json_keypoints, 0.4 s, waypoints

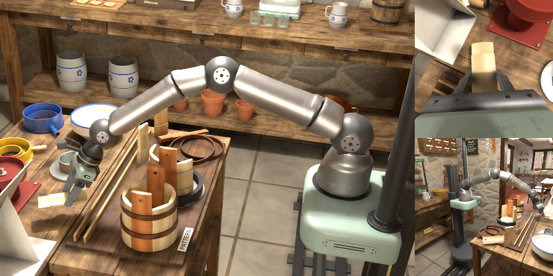R 802 155 76, 43 25 -87, 49 -87 0, 57. Base. Camera 187 1356 1042, 15 -85 -50, -98 -20 4
{"arm": {"points": [749.6, 125.3, 180.4, 782.7, 188.6, 76.5, 820.8, 121.3, 76.4]}, "base": [0.0, 0.0, 0.000]}

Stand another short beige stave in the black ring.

{"arm": {"points": [742.6, 47.1, 195.5, 750.3, 115.5, 91.6, 805.1, 76.4, 91.8]}, "base": [0.0, 0.2, 0.000]}
